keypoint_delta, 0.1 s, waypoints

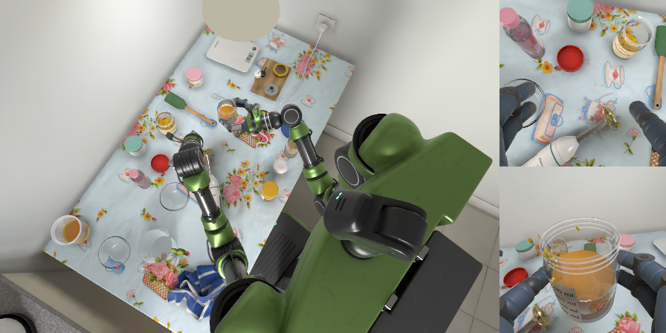R -45 1025 536, -81 34 48, 51 0 86, 65, tips 0 -41 145, 12 42 146, -12 41 147. L -212 1044 391, -42 88 20, 43 0 90, 100, tips 0 59 145, 12 -58 147, -12 -58 147. Base. Camera 1264, 3 95 30, 100 -3 0

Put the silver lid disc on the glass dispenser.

R501501504508499511492499487t500520496i500482498m500482497 L502500504500501503496499495t500501500i500500500m500500500 B525458420
